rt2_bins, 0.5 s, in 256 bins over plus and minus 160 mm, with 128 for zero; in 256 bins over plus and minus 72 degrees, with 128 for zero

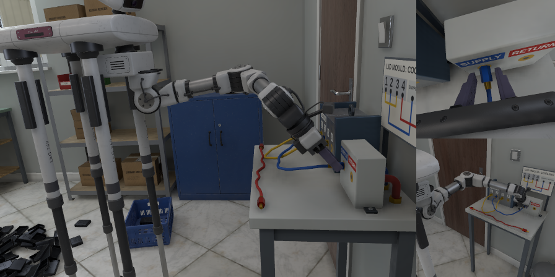R 865 -300 72, 64 2 -77, 4 -100 0, 34. Base. Camera 719 -1110 380, -22 94 -27, 98 20 -8

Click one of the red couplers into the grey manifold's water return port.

0 106 124 150 128 128 112 168 128 128 128
